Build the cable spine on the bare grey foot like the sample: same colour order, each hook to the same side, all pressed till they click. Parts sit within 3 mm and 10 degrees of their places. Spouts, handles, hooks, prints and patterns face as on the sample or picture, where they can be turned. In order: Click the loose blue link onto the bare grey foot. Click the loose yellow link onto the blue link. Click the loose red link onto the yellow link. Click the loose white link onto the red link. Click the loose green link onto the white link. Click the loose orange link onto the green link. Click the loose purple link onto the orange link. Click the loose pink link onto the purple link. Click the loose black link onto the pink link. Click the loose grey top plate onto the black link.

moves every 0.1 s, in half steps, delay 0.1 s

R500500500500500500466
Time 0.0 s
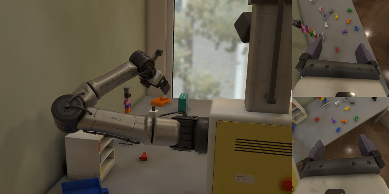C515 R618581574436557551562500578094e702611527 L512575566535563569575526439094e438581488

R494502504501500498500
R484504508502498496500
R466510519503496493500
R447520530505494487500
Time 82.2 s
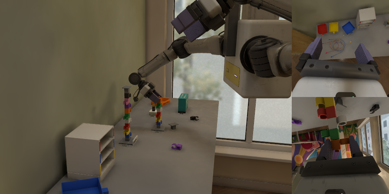C515 R519622682575564481525500597047e553547692 L523515457424563517541526587094e615521403

hold
R505518498504498506500
R510532496505498509500
R511534494506500507500
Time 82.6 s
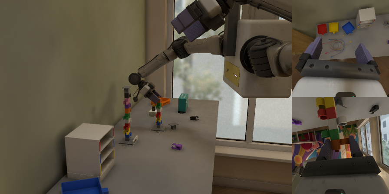C515 R519622682574565482524500597047e553547692 L522515458424563517541526587094e616521403

R511532494
R509516495502500501500
R503502499498500499500
R503498499498500499500
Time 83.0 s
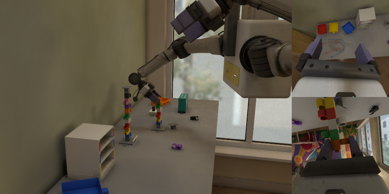C515 R519622682574565482524500597047e553548692 L523515457424563517541526587094e616521403

hold
hold
hold
R500498500497500497513
hold
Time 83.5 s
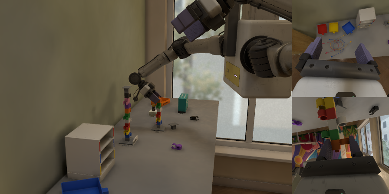C515 R519622682574565481524500597047e553547693 L523515457424563517541526587094e615521403

hold
hold
hold
hold
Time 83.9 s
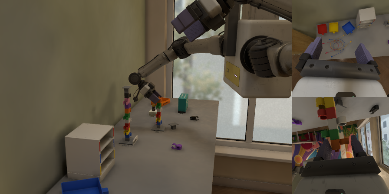C515 R519622682574564481524501597060e553547692 L523515457424563517541526587094e615521403

hold
R498494499500498500500
R496484500501498503500
R490470503500496504500e505480504
R487460501499492508500e504476506
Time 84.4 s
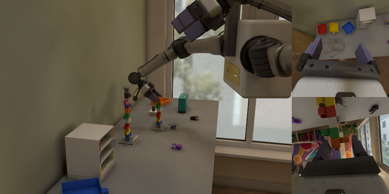C515 R518619682574565482523501597060e554546693 L523515457424563517541526587094e616521403

R483458493499488513500
R483462483499484519500
R488474471497478525500
R493486463496476526500
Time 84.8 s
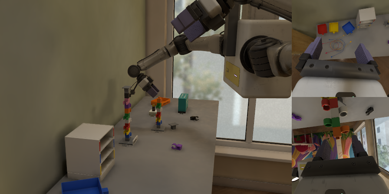C515 R515611680567573489513504599060e557541695 L523515457424563517541526587094e615521403

R499498454495476528500
R502504451494478530500
R506508448492478531500
R507510449490478530500
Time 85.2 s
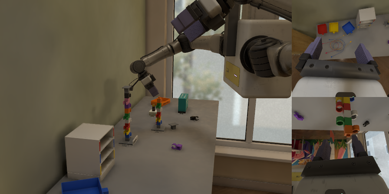C515 R515611669549587497491509599060e563540698 L523515457424563517541526587094e615521403

R508514447490478530500
R511514446490478530500e522494509
R511516446490480530500e524494510
R513518447490480530500
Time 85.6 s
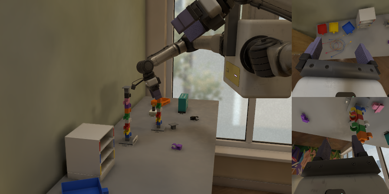C515 R517614659531595497475511596060e568539700 L523515457424563517541526587094e616521403

R515520446488480530500
R515522446488480530500
R513522445487480532500
R515524446487480532500
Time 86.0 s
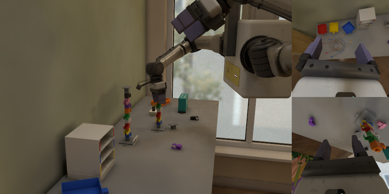C515 R520618647510599492458511590060e572541701 L523515457424563517541526587094e615521403

R518526445486480529500
R518528445486478529500
R518528445485478531500
R520530445486480529500
